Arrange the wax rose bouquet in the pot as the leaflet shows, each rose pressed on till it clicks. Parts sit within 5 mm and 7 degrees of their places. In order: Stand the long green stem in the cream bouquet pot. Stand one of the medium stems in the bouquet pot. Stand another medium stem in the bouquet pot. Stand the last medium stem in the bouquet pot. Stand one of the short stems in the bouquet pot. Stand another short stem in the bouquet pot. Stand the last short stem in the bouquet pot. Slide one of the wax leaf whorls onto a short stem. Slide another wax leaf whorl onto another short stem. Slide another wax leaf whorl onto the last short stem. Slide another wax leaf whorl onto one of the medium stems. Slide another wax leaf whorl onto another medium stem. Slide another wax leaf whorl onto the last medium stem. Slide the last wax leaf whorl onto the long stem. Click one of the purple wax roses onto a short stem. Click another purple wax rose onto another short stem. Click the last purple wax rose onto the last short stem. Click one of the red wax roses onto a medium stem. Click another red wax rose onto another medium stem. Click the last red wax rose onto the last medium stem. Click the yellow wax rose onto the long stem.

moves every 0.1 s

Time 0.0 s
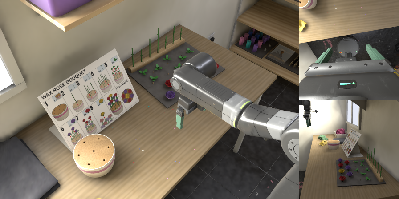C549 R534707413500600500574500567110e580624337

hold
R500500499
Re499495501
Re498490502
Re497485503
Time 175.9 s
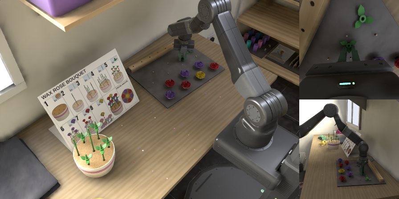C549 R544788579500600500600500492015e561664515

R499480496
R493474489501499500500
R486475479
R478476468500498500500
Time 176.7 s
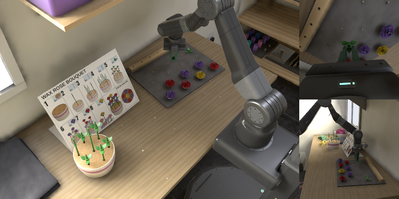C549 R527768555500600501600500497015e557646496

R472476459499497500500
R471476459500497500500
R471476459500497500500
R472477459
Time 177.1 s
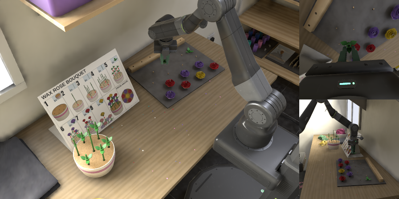C549 R515757538500600501600500501015e555638482

R472477459499498500500
R472476459499497500500
R471476459500496501500
R472476459500497500500
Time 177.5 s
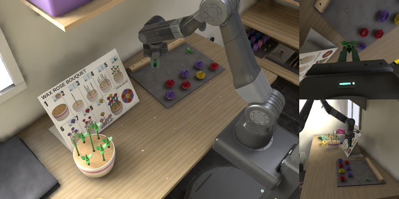C549 R504749523500600500600500505015e554632470

R472477459500497500500
R471479459499497500500
R471481458499497500500
R470485457500497500500
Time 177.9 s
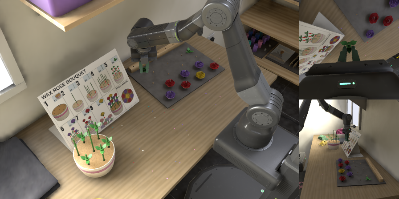C549 R489739502501600500600499510015e553629459

R469487456500497501500
R470488456499497501500
R470488457499497501500
R470489456500497500500
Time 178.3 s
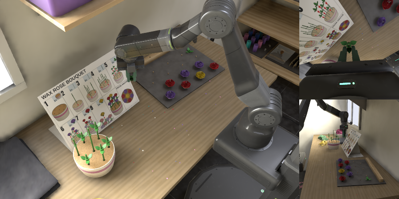C549 R477735486500600500599500514015e550630450

R470489456500497500500
R470489456499497500500
R470488457499497500500
R470488457500497501500
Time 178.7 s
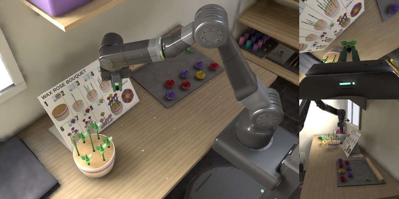C549 R462729465501600500598499519015e544632442

R470488456500497501500
R471488456500497500500
R470489457499497500500
R470488457499497501500
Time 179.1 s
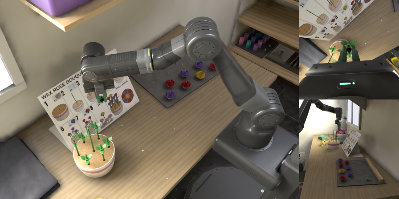C549 R450725448501600500597499523015e537637433

R470488457500497501500
R471491456500497500500
R470495456500497500500
R470497457499497501500
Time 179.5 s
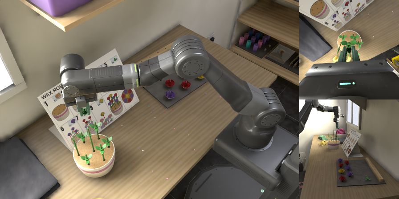C549 R435722427500600501596499528015e528647424

R472500459499497501500
R478509466
R484518475500499500500
R490522485500499500500
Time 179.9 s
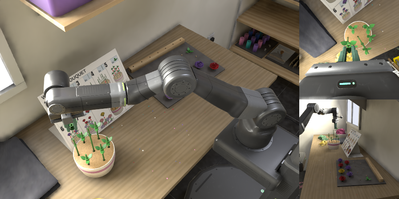C549 R426726414500600500595500530015e519660417

R495520492
R499512497
hold
hold
hold
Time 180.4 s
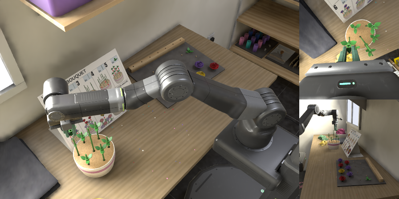C549 R425732412500600500595500530015e517663415

hold
hold
R503499501
hold
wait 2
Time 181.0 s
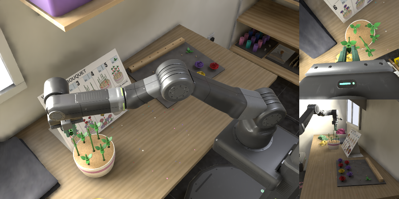C549 R425732412500600500595500530015e517663416

R504503494
R506507488
R506508489
R503508494
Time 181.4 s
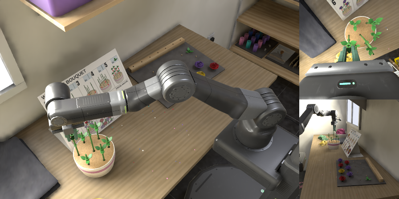C549 R426734409500600500595500531015e518662414

R502508499
R502508500
R502510500
R502513500
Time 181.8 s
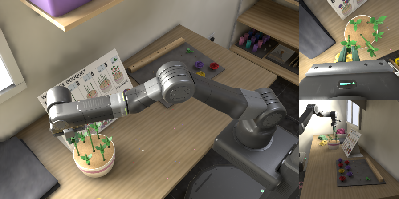C549 R426739408500600500595500530015e518663413

R502517500
R501518500
R502515500
R502510500
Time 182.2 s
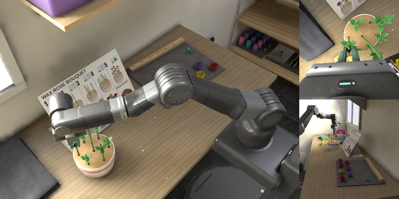C549 R426745408500600500595500530015e517665413

R502504500
hold
hold
R501499500500500500507
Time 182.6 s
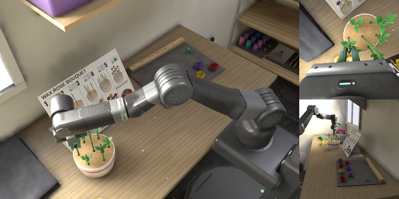C549 R427747408500600500595500530015e516665413

hold
hold
hold
hold
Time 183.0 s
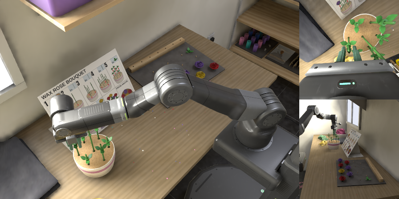C549 R426747408500600500595500530022e516665413

hold
hold
hold
hold
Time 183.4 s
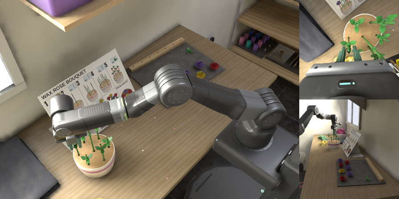C549 R426747408500600500595500530022e516665413

hold
hold
R502488500
R502477500
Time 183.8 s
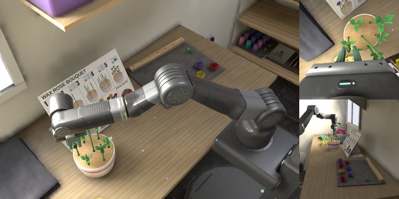C549 R426744408500600500595500530022e517665413

R503466501
R504461504
R509459512
R516463522
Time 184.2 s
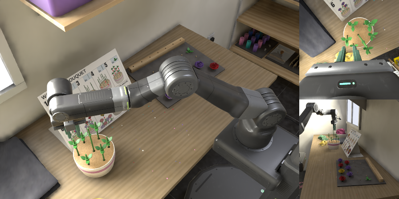C549 R429729412500600500595500530022e520659415

R523476532
R527490537
R529502541500501500500
R531508544
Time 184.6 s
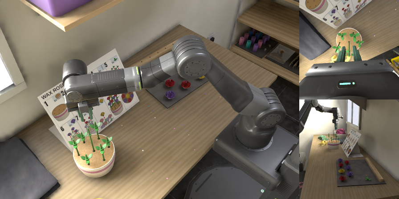C549 R438725426500600500595500530022e529646423

R532511545500501500500
R532512545
R531513545
R531513545501501500500
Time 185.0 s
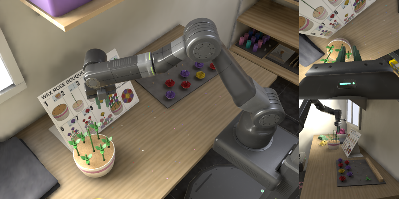C549 R451731445500600500596500529022e537638432

R531513544
R532513544500501500500
R532513545500501500500
R531513545500501500500
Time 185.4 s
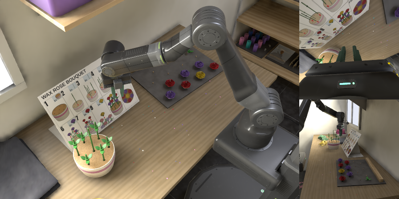C549 R466738467499600500596501527022e542633441

R531513545
R531513545501501500500
R532513545
R532513544500501500500
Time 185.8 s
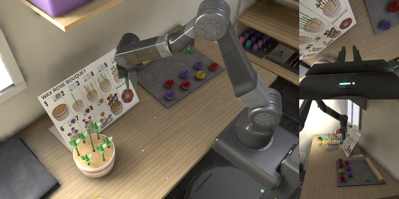C549 R479744487500600500596500526022e546632450

R531513544
R531513545501501499500
R531513545501501499500
R531513544500501500500
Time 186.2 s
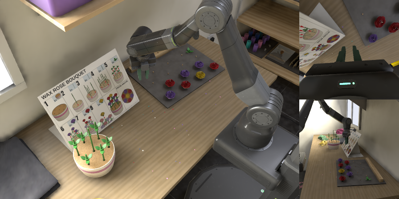C549 R491750506500600500597500525022e548633460

R532513544500501500500
R531513544501501500500
R531513544501501500500
R531514545
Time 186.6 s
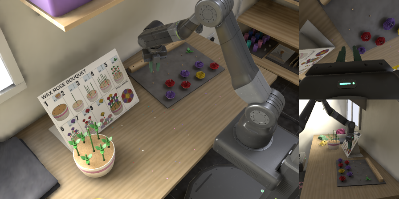C549 R505756525500600500597500524022e551635472

R531513545500501500500
R531513544500502500500
R531513544
R530514544
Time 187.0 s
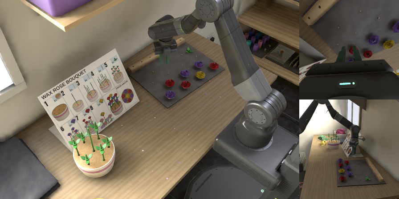C549 R518762545500600499598501522022e554640485

R530513544501501500500
R531513544
R531513544
R530513544501501500500
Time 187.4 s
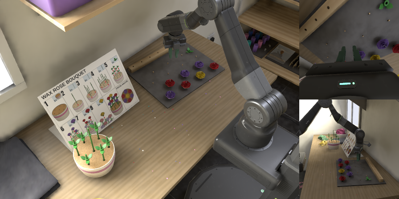C549 R529767562499600500598501521022e558647498

R530513544
R530514544500501500500
R531514544500501499500
R531513544
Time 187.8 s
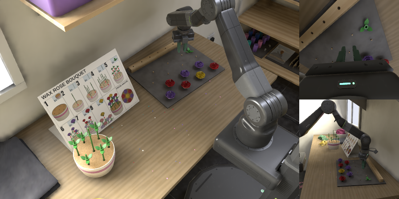C549 R542774581500600499598500520022e563658512

R530512543501501500500
R528512540
R522510532501501500500
R515506522
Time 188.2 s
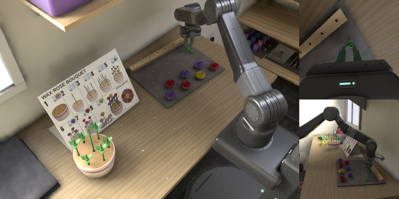C549 R553779599500600500598500518022e569669522

R508502510
R503500502
hold
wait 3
R499499498
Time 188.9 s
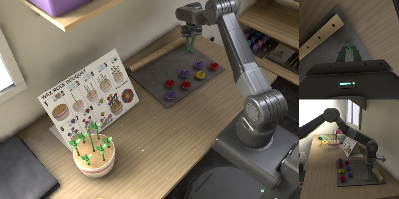C549 R555780602500600500598500518022e570671524

R498499497
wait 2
R500499499
hold
R500501499
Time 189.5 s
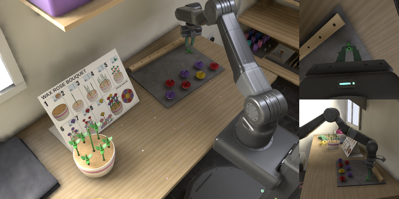C549 R555780601500600500598500518022e570671524

R499505498
R499508498
R499510498
R500510498
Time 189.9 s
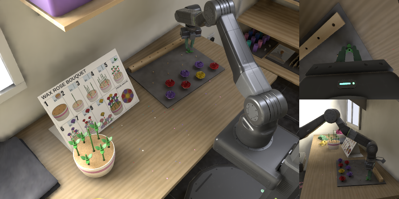C549 R555783601500600500598500518022e569673525

R500511499
R500509499
R500505499
R500502499
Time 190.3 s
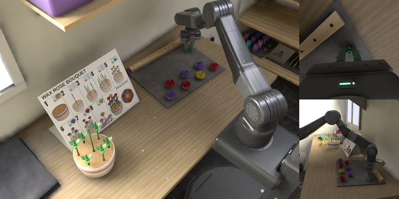C549 R555787601500600500598500518022e569676526

hold
R500499498500500500497
hold
R500499499
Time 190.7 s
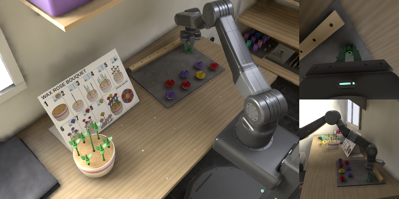C549 R555788601500600500598500518022e569676526

hold
R500499499500500500497
hold
R500499499500500500497
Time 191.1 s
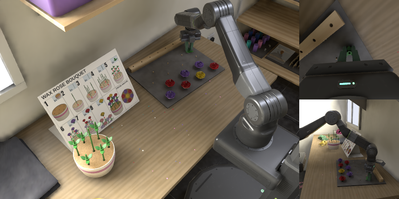C549 R555788601500600500598500518016e569676526

hold
hold
hold
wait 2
R500489498
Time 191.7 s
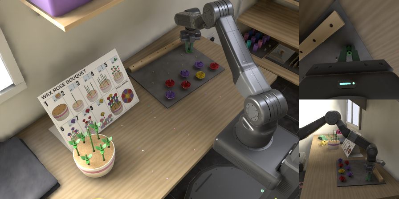C549 R555788601500600500598500518015e569676526

R499479496
R493476487500499500500
R486480477500498500500
R478482466500495500500
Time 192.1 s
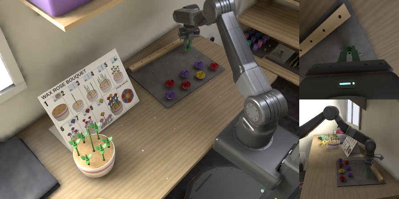C549 R550779595500600500598500520015e568668521

R473483458500492500500
R471484455500491500500
R471484454500491500500
R471484454500491500500
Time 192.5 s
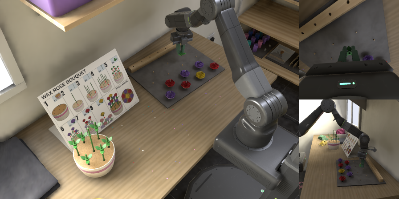C549 R540773578500600500595500532015e562656509

R470484454500491500500
R471484455500491500500
R471484455500491500500
R471484454499491500500
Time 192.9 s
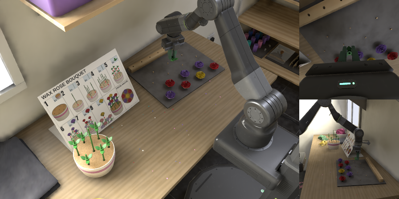C549 R525766556500600501589500546015e557646496

R471484454499491500500
R471484455499491500500
R471484455500491500500
R471484455500491501500
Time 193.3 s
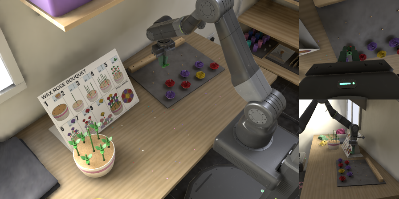C549 R512759537500600501582499557015e553639482

R471484454500491501500
R472484455499492500500
R471484455499492500500
R471485455500491500500
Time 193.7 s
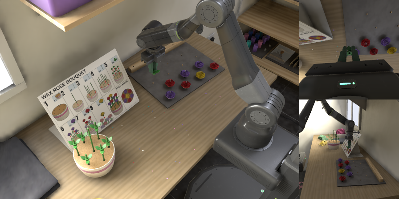C549 R501753520500600500575500566015e551634470

R472485455500491500500
R472484455499491500500
R471484455499491500500
R471484455500491500500
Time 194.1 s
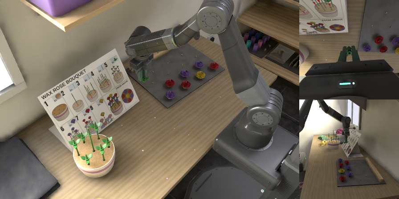C549 R487746498501600500564499577015e549632458

R472484455500491501500
R472484455499491501500
R472484456499491500500
R472485456500491500500
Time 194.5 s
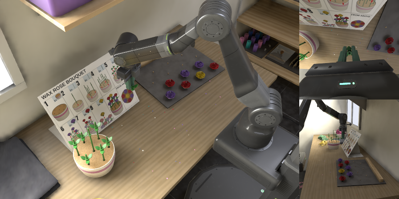C549 R474739479500600500553499585015e547631448

R472485455500491500500
R472484455499491500500
R472484456499491501500
R472484456500491501500
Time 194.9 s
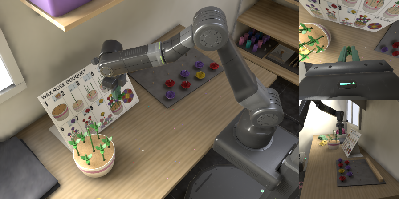C549 R462733460500600500541500591015e543633440

R473484455500491500500
R473484455499491500500
R472484456499492500500
R472485456500493501500
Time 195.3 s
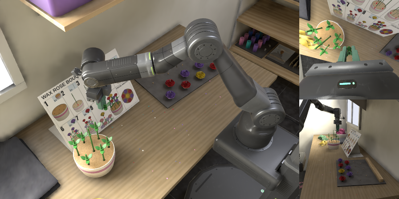C549 R449726440500600500529500596015e537637431

R472487455500494501500
R473488455500495500500
R474489458499496500500
R479492467499497501500
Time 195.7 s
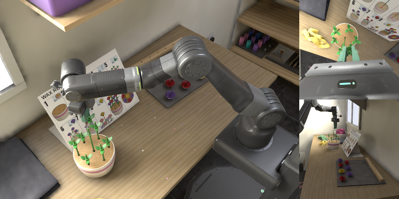C549 R437722421500600500523500597015e529646422

R486495477500498501500
R494497488
R499498496500499500500
hold
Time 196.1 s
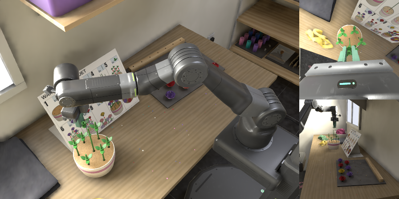C549 R434721417500600501521499598015e526650419

hold
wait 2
R502499501
R503500502
hold
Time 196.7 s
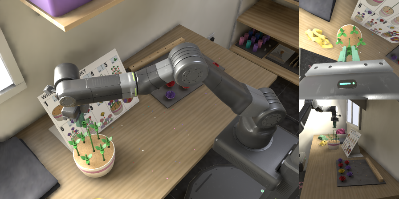C549 R434721417500600500521500598015e526650419

hold
hold
R506502499
R509506498
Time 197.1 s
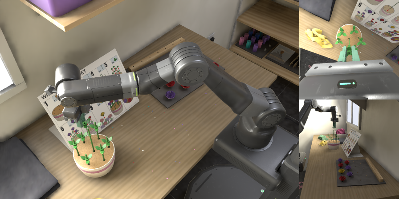C549 R435722417500600500521500598015e527649419

R508508498
R505509499
R502509499
R502509500
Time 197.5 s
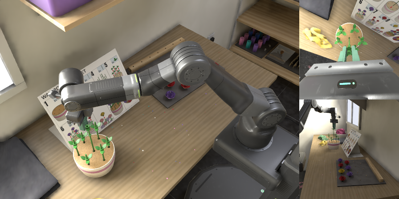C549 R437726417500600500521500598015e528648419

R502511500
R501513500
R501516500
R501517500
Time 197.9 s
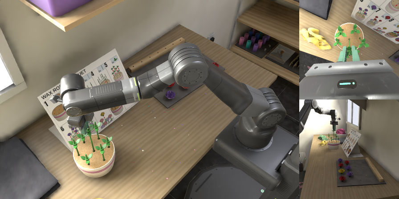C549 R437733417500600500521500598015e527649418

R501514500
R502510500
R502505500
hold
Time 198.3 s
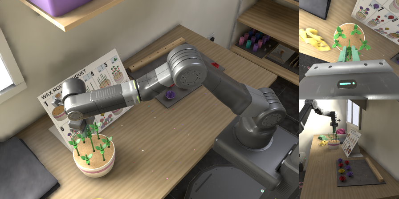C549 R437737417500600500521500598015e526651418

hold
R501499500500500500507
hold
hold
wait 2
